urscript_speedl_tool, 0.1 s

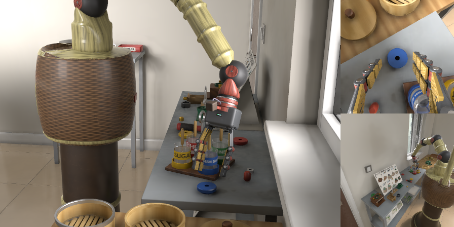R 120 535 1252, -24 91 -35, -83 0 56, 71. Camera 603, 0 29 96, 100 -1 0

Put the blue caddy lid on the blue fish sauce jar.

speedl(in_tool([0.002, -0.016, 0.091, 0.00, 0.00, 0.00]), a=5)
rq_move(119)
